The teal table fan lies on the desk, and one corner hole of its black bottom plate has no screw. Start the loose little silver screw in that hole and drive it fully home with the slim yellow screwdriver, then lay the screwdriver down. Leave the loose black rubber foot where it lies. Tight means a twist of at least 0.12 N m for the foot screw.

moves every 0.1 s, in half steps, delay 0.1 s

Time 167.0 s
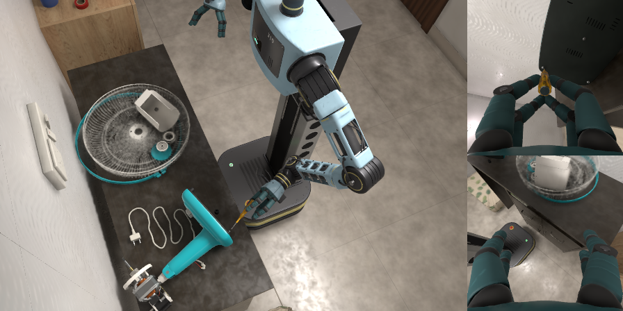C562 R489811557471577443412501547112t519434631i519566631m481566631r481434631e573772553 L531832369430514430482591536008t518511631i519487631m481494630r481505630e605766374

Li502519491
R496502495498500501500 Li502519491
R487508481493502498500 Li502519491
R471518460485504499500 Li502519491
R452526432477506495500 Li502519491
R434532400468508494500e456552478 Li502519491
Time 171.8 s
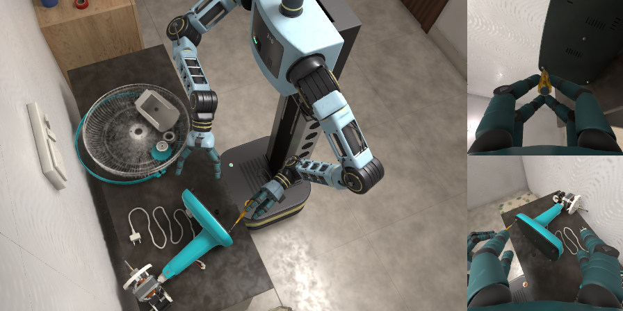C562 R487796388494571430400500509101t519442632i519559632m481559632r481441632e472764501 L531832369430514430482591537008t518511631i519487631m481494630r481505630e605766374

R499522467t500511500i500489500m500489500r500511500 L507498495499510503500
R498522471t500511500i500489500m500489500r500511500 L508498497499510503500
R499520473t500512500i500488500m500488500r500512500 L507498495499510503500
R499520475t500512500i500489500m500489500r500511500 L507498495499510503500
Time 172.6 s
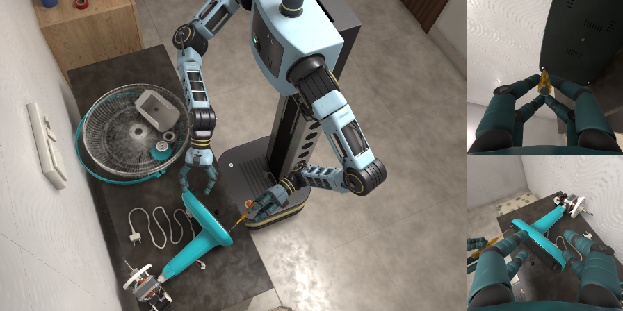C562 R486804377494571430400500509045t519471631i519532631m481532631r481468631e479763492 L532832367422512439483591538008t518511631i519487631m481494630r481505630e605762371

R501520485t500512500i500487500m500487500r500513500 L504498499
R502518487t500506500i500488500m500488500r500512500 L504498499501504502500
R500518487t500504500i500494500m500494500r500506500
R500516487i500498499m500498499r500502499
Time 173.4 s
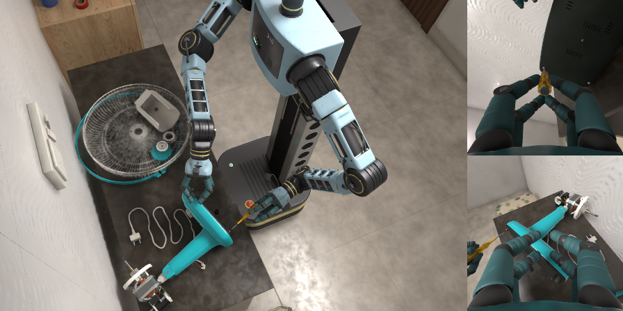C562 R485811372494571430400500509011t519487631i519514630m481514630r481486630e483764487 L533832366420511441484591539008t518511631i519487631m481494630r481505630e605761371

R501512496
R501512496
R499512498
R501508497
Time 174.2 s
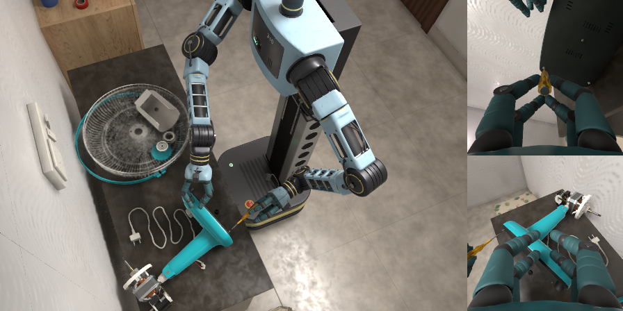C562 R485815370494571430400500509014t519485631i519515631m481515631r481485631e486764485 L533832366420511441484591539008t518511631i519487631m481494630r481505630e605761371

Li499519491
Li499519491
hold
R501498502
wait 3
L501498504
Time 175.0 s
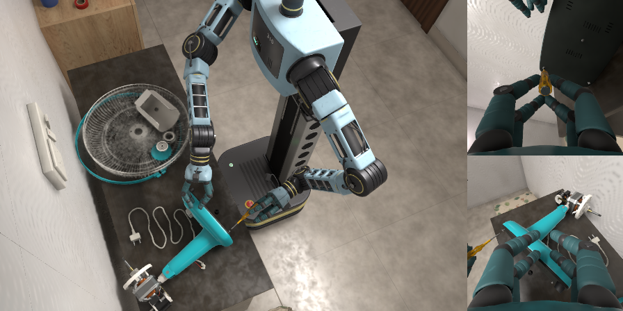C562 R485815370494571430400500509014t519485631i519515631m481515631r481485631e486764485 L533832366420511441484591539008t519511631i519487631m481494630r481505630e605761371

L502496506
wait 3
R501500504
R501502504
R501506504
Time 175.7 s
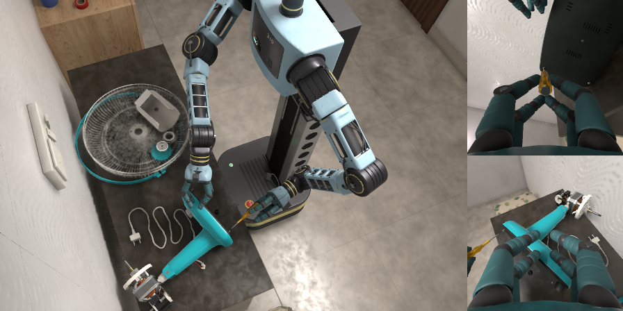C562 R485815370494571430400500509014t519485631i519515631m481515631r481485631e486764485 L533832366420511441484591539008t519511631i519487631m481494630r481505630e605761371

R501508504
R501510504499500498500
R501508502
R501506502
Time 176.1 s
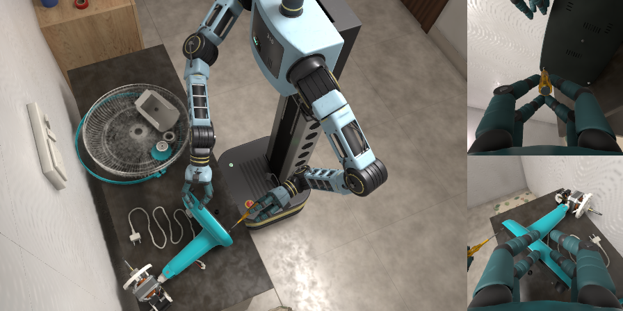C562 R485817370494571430400500509014t519485631i519515631m481515631r481485631e486765485 L533832366420511441484591539008t519511631i519487631m481494630r481505630e605761371

R501504502
R501504504
R501504504
R501504504
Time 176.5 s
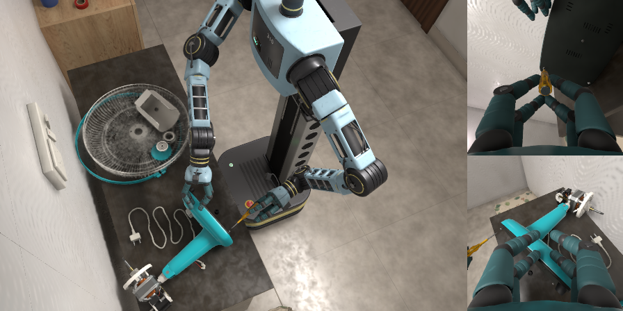C562 R485818370494571430400501509014t519485631i519515631m481515631r481485631e487765485 L533832366420511441484591539008t519511631i519487631m481494630r481505630e605761371

R501504504
R501506504
R501498502
Rr500499500
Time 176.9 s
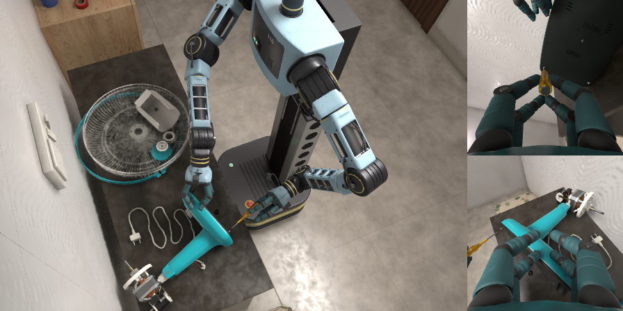C562 R485818370494571429400501509014t519485631i519515631m481515631r481486631e487765484 L533832366420511441484591539008t519511631i519487631m481494630r481505630e605761371

hold
hold
R501498504
hold
hold
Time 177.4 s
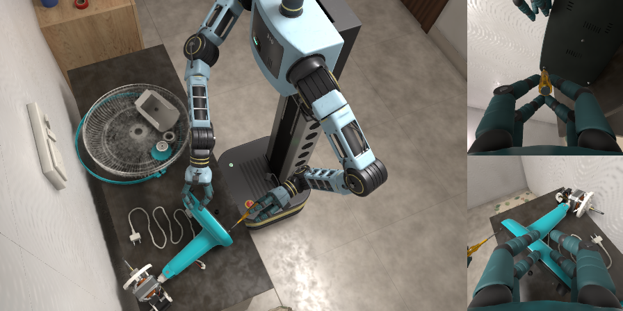C562 R485818370494571430400501509014t519485631i519515631m481515631r481485631e487765484 L533832366420511441484591539008t519511631i519487631m481494630r481505630e605761371

R501500504
R501502504
R501504504
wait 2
R499504503r500499501
hold
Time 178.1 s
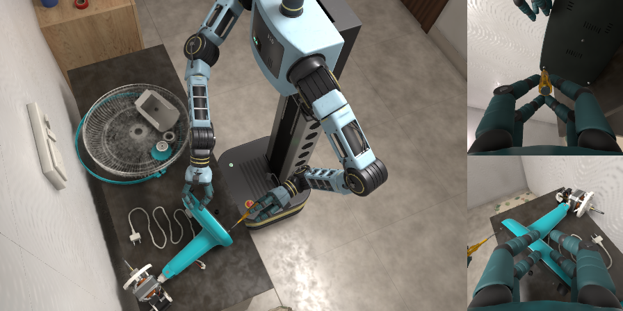C562 R485818370494571429400501509014t519485631i519515631m481515631r481486630e487765484 L533832366420511441484591539008t519511631i519487631m481494630r481505630e605761371

hold
R499506503r500498502
R501508502
Rr500497502
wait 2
Rr500495502 L497500499
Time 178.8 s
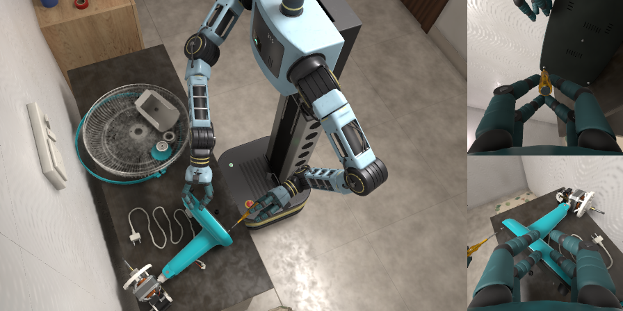C562 R485818370494571429400501509014t519485631i519515631m481515631r481487630e487765484 L533832366420511441483591539008t519511631i519487631m481494630r481505630e605761371

hold
Rr500494502 L495502498
L495502498
Rr500493502
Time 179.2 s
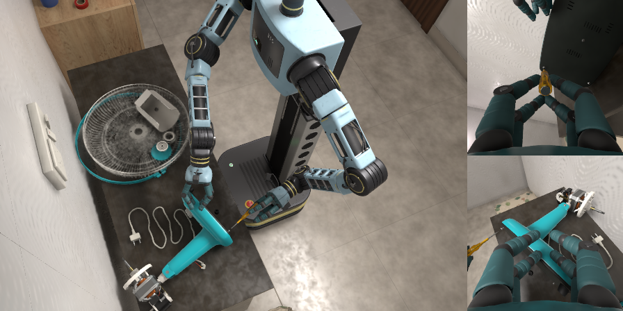C562 R485818370495571429400501509014t519485631i519515631m481515631r481487630e487765484 L533832366420511441483591539008t519511631i519487631m481494630r481505630e605761371

R499508503
Rr500492503
hold
Rr500492503
hold
Rr500491503
L503498503
hold
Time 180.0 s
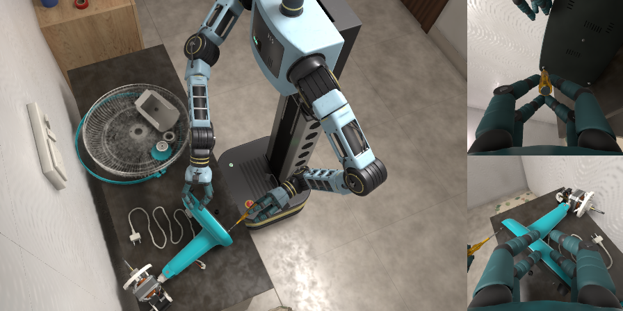C562 R485818370494571429400501509014t519485631i519515631m481515631r481486630e487765484 L532832366420511441484591539008t519511631i519487631m481494630r481505630e605761371

L503498501
Rr500490504 L499498498
hold
L497500499t500488495i501518492
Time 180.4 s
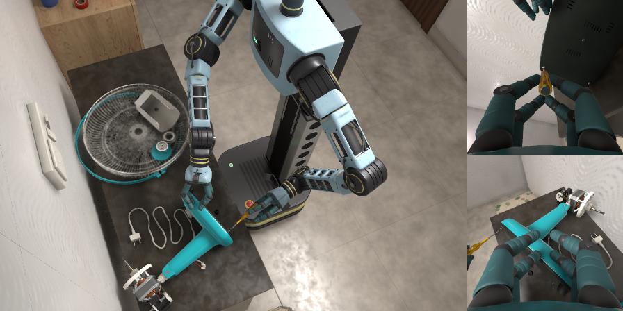C562 R485818370494571429400501509014t519485631i519515631m481515631r481486631e487765484 L533832366420511441484591539008t519511631i519487631m481494630r481505630e605761371

L497500499
Rr500489503 L497500497
hold
L499500496
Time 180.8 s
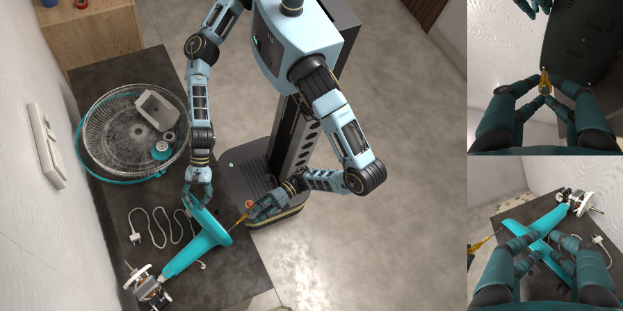C562 R485818370494571429400501509014t519485631i519515631m481515631r481486631e487765484 L532832365420511441484591539008t519511631i519487631m481494630r481505630e604761371

hold
Rr500489503 L499500498
Rr500488503 L497500499
L497500497
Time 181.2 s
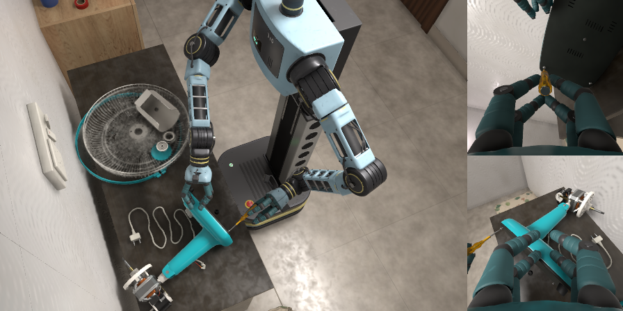C562 R485818370494571429400501509014t519485631i519515631m481515631r481486631e487765484 L532832365420511441484591539008t519511631i519487631m481494630r481505630e604761370

hold
L497500497
L497502497t500486493i501522489m500518490r500482490
R500500500500500500500r500488503 L501500502t500482491i501527485m500522486r500477486
Lt500481491i501528484m500524485r500476485
